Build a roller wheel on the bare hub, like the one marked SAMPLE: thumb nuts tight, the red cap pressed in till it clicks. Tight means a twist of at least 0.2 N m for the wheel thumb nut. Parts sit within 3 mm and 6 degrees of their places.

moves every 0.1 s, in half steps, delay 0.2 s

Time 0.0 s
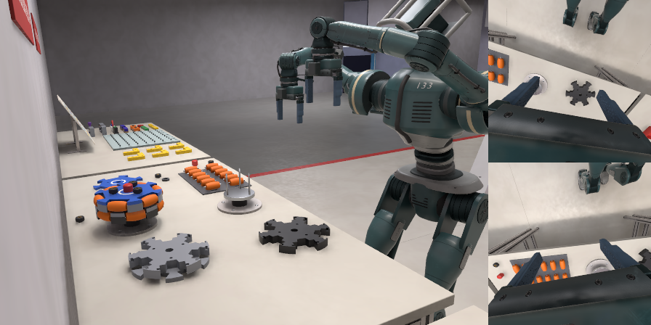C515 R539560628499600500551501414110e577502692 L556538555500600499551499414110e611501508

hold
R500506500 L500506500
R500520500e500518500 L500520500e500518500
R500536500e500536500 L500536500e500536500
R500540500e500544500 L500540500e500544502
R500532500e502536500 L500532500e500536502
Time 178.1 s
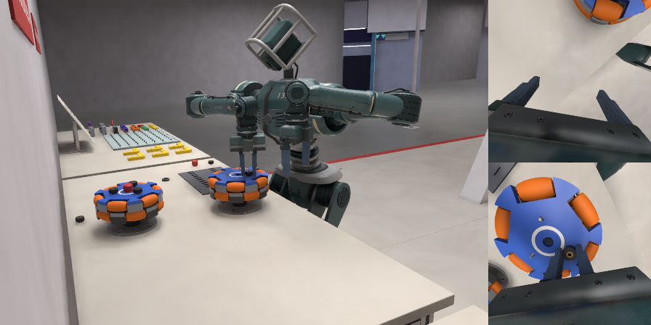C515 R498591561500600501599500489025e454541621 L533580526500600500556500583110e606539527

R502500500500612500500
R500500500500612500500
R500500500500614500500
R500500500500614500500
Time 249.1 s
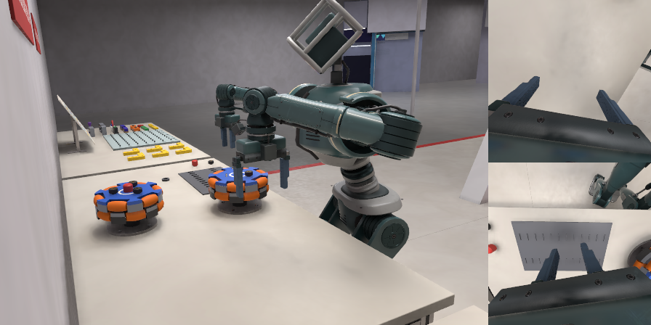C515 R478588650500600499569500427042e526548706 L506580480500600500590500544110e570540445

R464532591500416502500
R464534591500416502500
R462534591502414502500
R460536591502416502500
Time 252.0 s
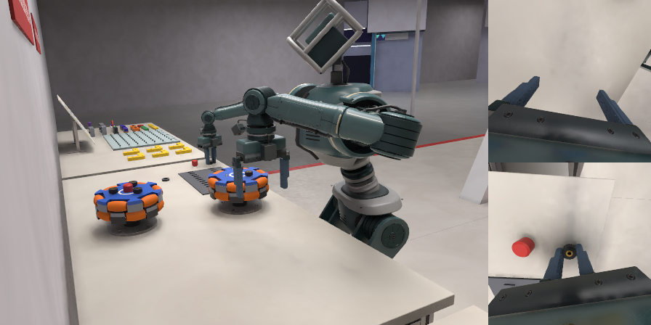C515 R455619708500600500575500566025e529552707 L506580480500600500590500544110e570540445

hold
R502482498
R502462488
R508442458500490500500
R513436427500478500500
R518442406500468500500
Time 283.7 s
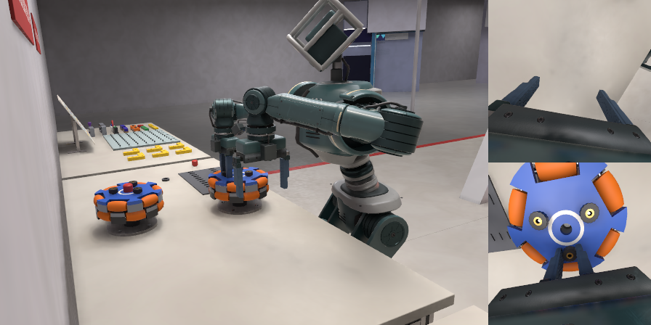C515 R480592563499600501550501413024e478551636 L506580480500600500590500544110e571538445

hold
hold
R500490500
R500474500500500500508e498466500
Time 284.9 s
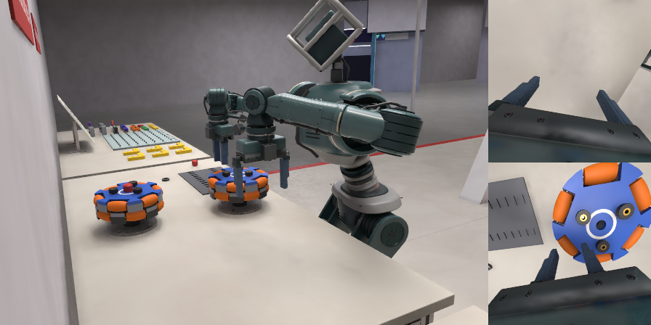C515 R474585582499600500550501414044e480545652 L506580480500600500590500544110e571538445

R466512607500498500500
R466512607
R466512607e550498577
R466512605e551498567
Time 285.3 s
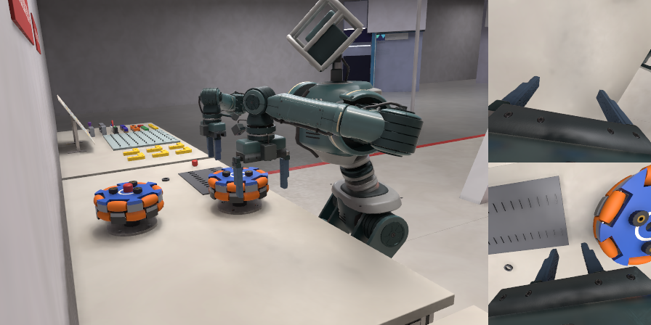C515 R467587605499600500551500414044e488548672 L506580480500600500590500544110e571538445

R466514605e549502557
R468516604
R466516607
R466516607 L500500500
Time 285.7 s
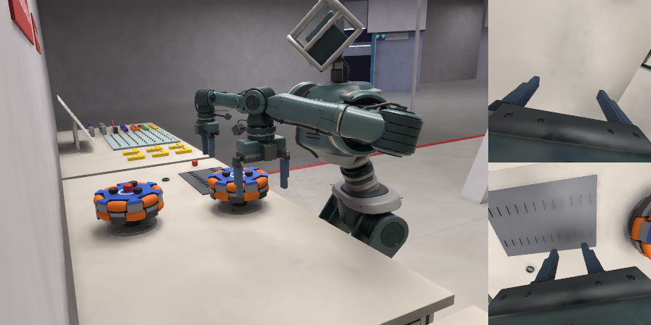C515 R460590627499600500551500414044e499548688 L506580480500600500590500544110e571539445

R466518605500498500500
R468518604
R468520604
R466520605
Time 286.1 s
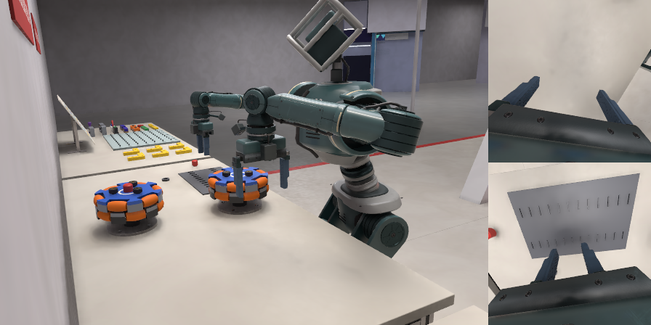C515 R453593650500600500552500415044e509550697 L506580480500600500590500544110e571538445

R466524605
R468524604e511496508
R468526604
R466528605
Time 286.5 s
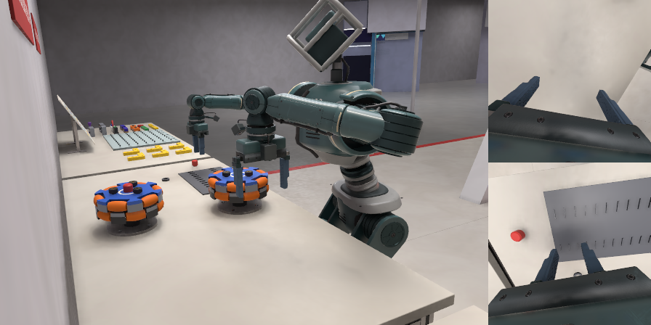C515 R446598672500600499552499415044e515550700 L506580480500600500590500544110e571538445

R469534598
R469538590
R476534567502500502500
R488528538
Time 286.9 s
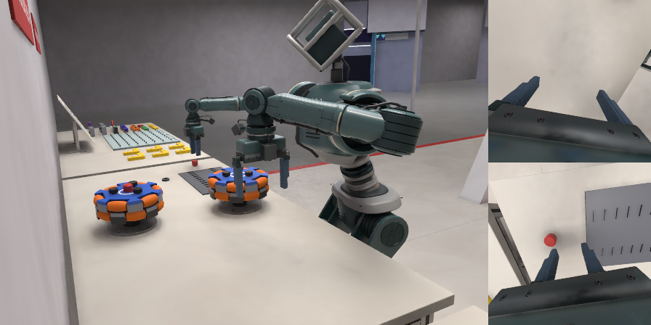C515 R439605694501600499552499415044e515551700 L506580480500600500590500544110e571538445

R494518513
R496508503
hold
R500500500
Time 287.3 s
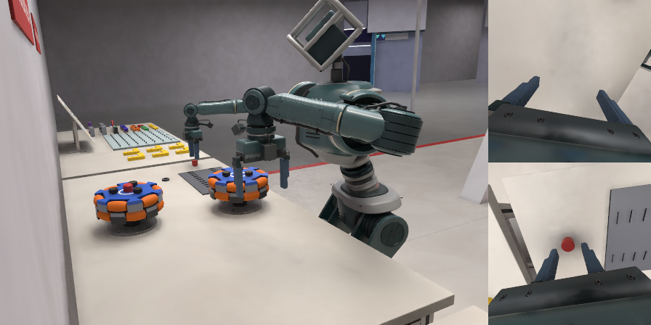C515 R437610701500600500552500415044e512553698 L506580480500600500590500544110e571538445

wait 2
R500502500
R501514504
R501528506
R501532504
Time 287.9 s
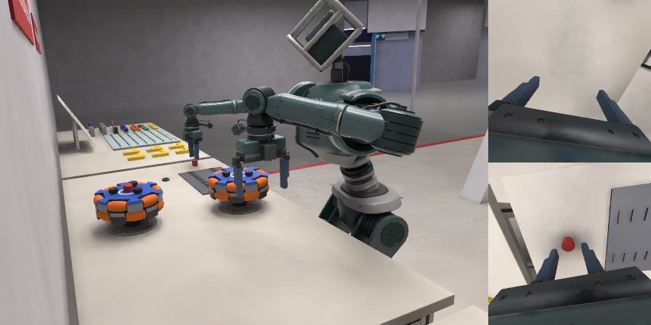C515 R437610701500600500552500415044e512553698 L506580480500600500590500544110e571538445

R500528502
R500518500
hold
hold
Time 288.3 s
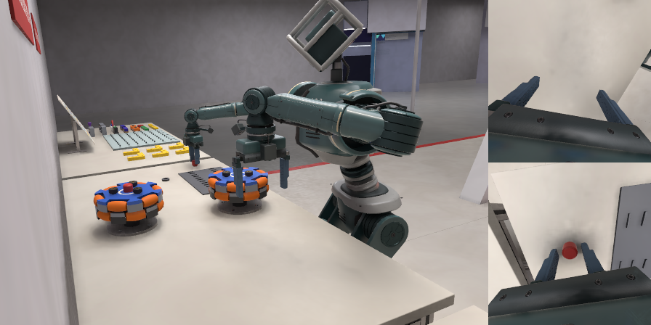C515 R437616702500600500552500415044e512555698 L506580480500600500590500544110e571538445

R500498500500500500460
R500500500500500500460
R500500500500500500460
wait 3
R500500500500500500462
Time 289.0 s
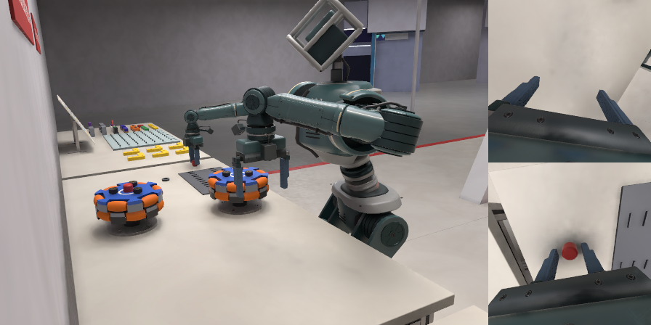C515 R437617702500600500552500415043e512555698 L506580480500600500590500544110e571538445

hold
hold
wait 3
R501482496
R506462485
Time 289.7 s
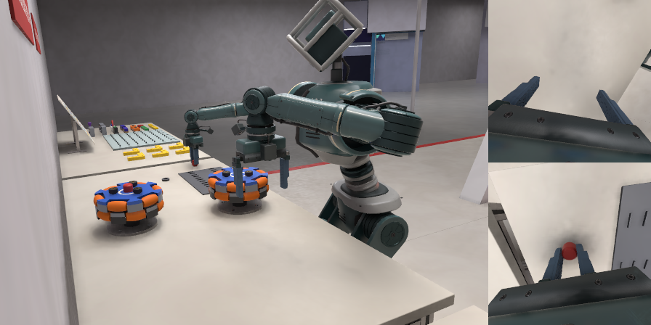C515 R437617702500600500552500415026e512555698 L506580480500600500590500544110e571538445

R517446455500506500500
R531442424500514500500
R538446405500520498500e521480515
R541454397498526498500
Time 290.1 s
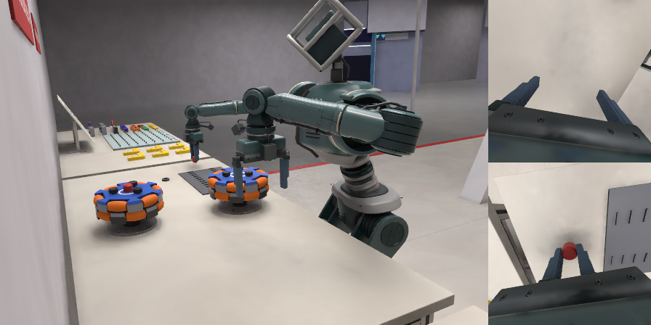C515 R439610698500600500551500414026e514553699 L506580480500600500590500544110e571538445

R542460394498528498500
R542464392498530498500
R544466392500532498500
R544468390500532498500
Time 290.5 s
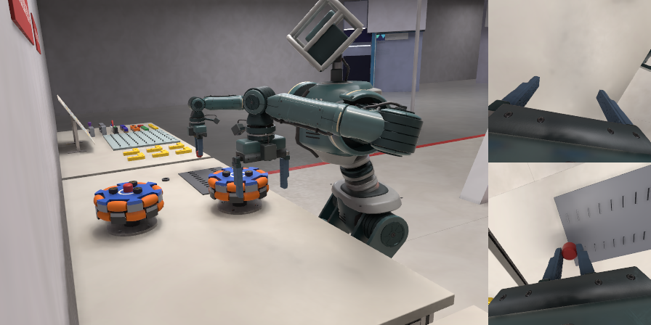C515 R447600677499600500535501406026e518550702 L506580480500600500590500544110e571538445

R544470390498532498500
R543472388498534498500e466492479
R543474388500534498500e459490474
R544476390500534500500
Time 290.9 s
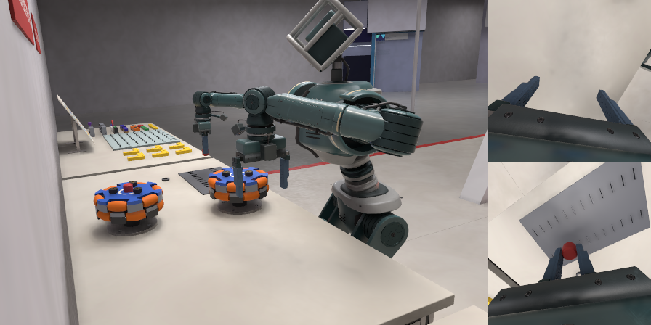C515 R456593654499600501512501401026e514550700 L506580480500600500590500544110e571538445

R544476390500532500500
R542476390498532498500
R544480390498534498500
R544480390500534500500
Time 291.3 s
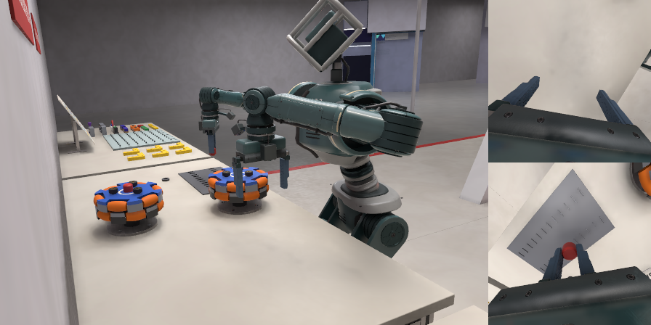C515 R465587631499600501488501401026e504548693 L506580480500600500590500544110e571538445

R544482390500532500500e441484422
R544484390498530498500e446478415
R544486390498530500500
R544488390500528500500
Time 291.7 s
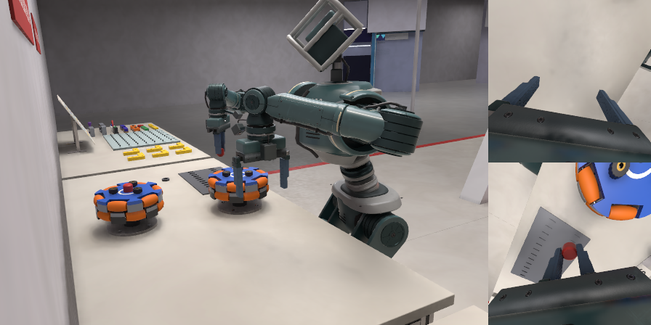C515 R474583607499600501465501406026e491546678 L506580480500600500590500544110e571538445

R541492388500524500500
R542500392498518498500
R538512405
R532522422
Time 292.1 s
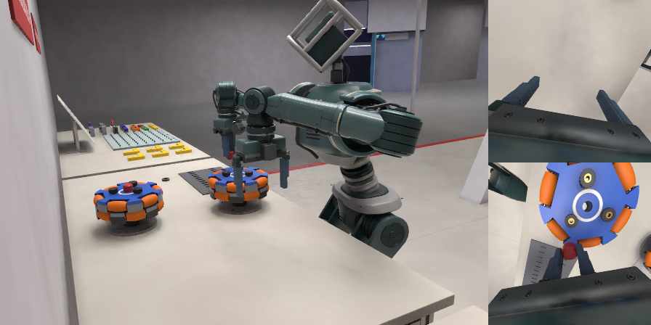C515 R483581583499600501447500415026e482542656 L506580480500600500590500544110e571539445

R519530454500500500500
R505530483
R500520498
hold
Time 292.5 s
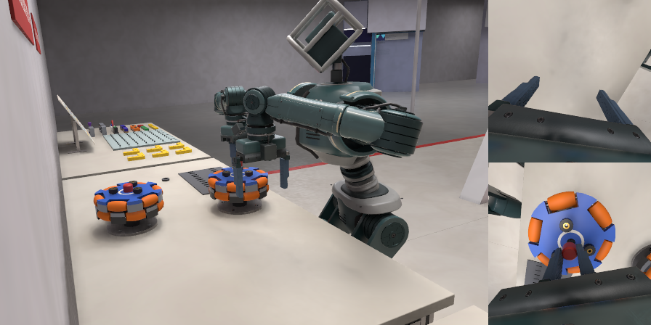C515 R490585567500600501444500417026e479543640 L506580480500600500590500544110e571539445

hold
hold
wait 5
R498502500
R496504501
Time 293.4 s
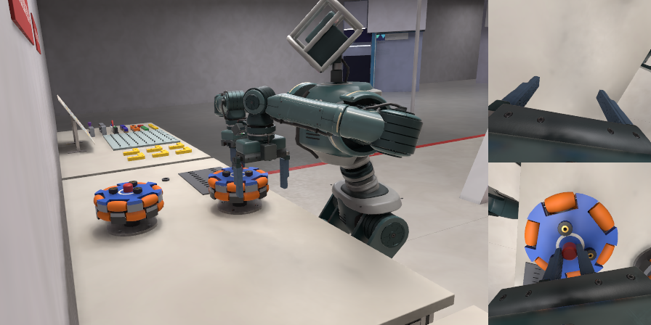C515 R490587567500600500443500417026e479544640 L506580480500600500590500544110e571539445

R496506501
R498510500
R500512500
R500512500
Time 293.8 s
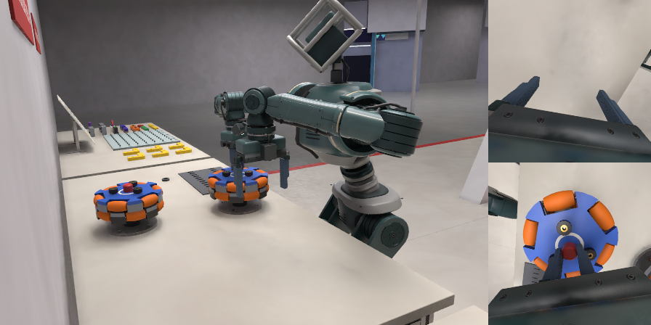C515 R489588567500600500444500417026e479545640 L506580480500600500590500544110e571539445

R500510500
R500510500
R500512500
R500516500
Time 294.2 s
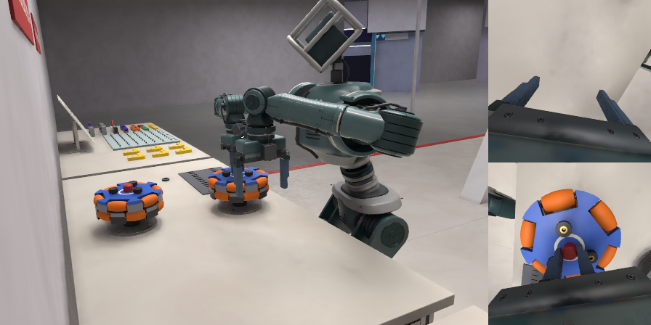C515 R489590567500600500443500417026e479546640 L506580480500600500590500544110e571539445

R500520500500500500500
R500522500
R498500500
hold
hold
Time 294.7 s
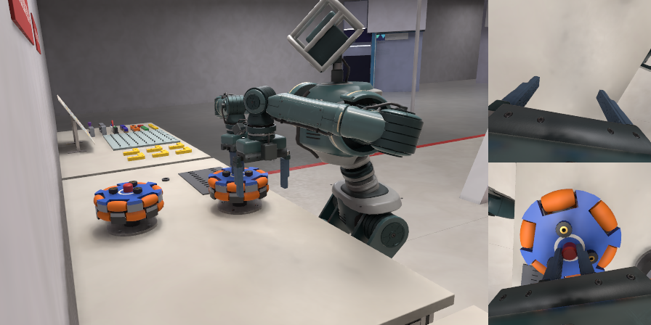C515 R489591567499600500443499418026e479546640 L507580480500600500590500544110e571539445

hold
hold
hold
R500500500
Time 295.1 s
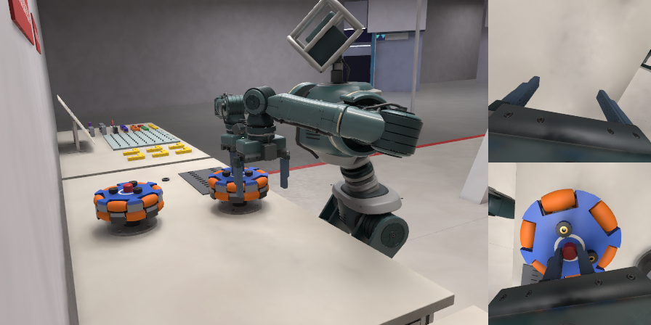C515 R489591567499600500444500417026e479546640 L506580480500600500590500544110e571539445

R500498500
R500496500
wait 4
R500500500
hold
hold
hold
R500500500500500500514
R500500500500500500506
hold
hold
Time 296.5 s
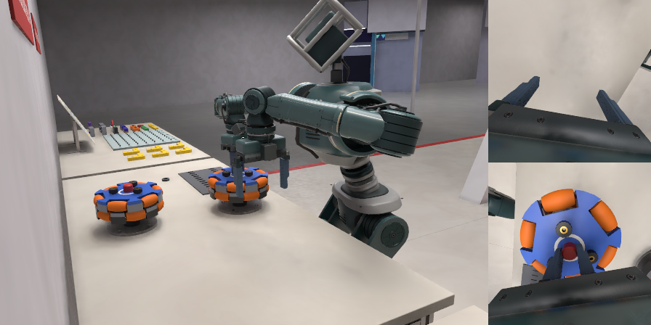C515 R489591567499600500444500417029e479546640 L506580480500600500590500544110e571539445

R500494500
R500480500
R500466500
R500458502
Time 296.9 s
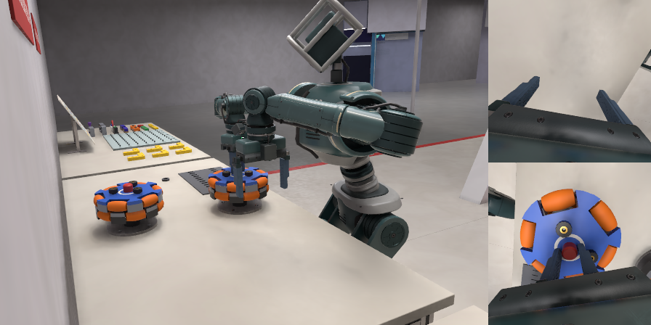C515 R489590567499600500443500417032e479546640 L506580480500600500590500544110e571539445

R498454514500500500528e504464514
R490450540e509452545
R486448569e515458571
R483450588500500498500e523464585
